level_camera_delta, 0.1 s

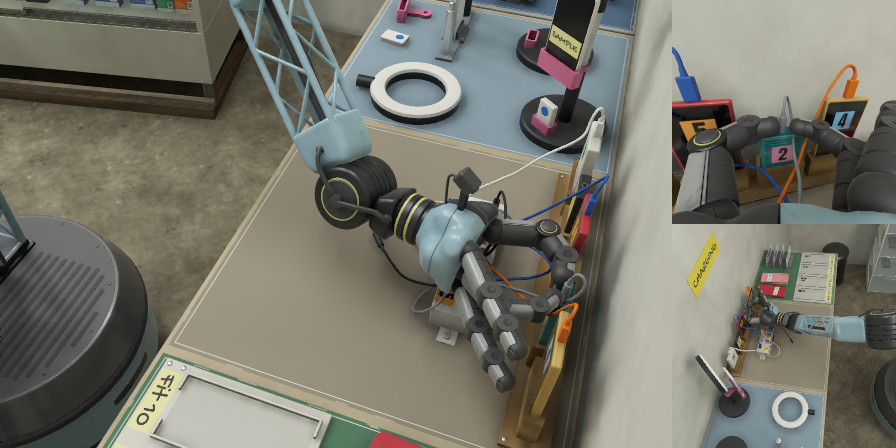R 250 601 457, 82 0 -57, -57 0 -82, 11, tips 0 -17 157, 30 123 159, 0 17 160, -30 123 158. Camera 721, 0 73 68, 100 1 0

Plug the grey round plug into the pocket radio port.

R501501501500500500507t500496501i500502498m500502500r500502498
